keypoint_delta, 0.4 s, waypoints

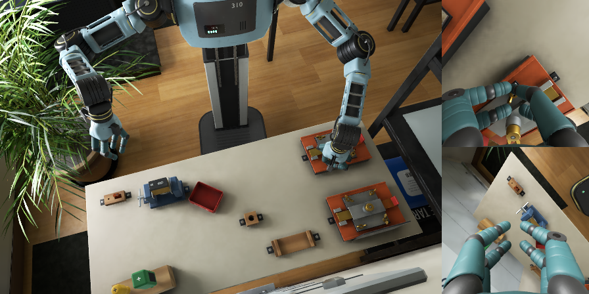R -384 809 392, -9 94 -32, 49 32 81, 14, tips 19 -15 131, 19 15 131, -19 15 131, -19 -15 131. L 335 1082 449, 0 100 0, -89 0 47, 0, tips 1 -4 131, 19 -13 105, -19 -13 105, -19 13 105. Base. Camera 1138, -6 90 44, 100 7 0

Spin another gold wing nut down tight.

R499499503498498496502501503t500500500i500501500m500500500r500500500 L508488528500499500500499500t499504501i500499500m500500501r500500501 B500500499
